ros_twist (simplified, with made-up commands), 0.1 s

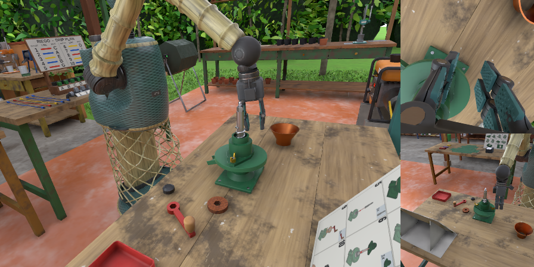R 849 -90 153, 11 6 -99, 87 47 12, 36. Base. Camera 1207 -730 453, -63 66 -41, 74 66 -8

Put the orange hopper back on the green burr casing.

twist: {linear: {x: 0.018, y: 0.230, z: -0.076}, angular: {x: 0.50, y: -0.50, z: 1.67}}
gripper: {position: 0.036}
cmd_vel: {linear: {x: 0.000, y: 0.000}, angular: {z: 0.00}}
